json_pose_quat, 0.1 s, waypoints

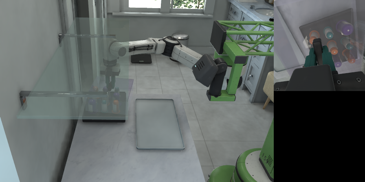R 862 -165 211, 0 1 -100, 99 -14 0, 17. Base. Camera 770 1048 929, -3 -85 -53, -100 2 3
{"arm": {"position": [0.862, -0.165, 0.211], "rotation": [0.004, -0.756, -0.655, -0.003], "gripper": 0.017}, "base": [0.000, 0.000, 0.000]}

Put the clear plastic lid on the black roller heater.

{"arm": {"position": [0.891, -0.223, 0.212], "rotation": [-0.001, -0.714, -0.700, -0.002], "gripper": 0.000}}
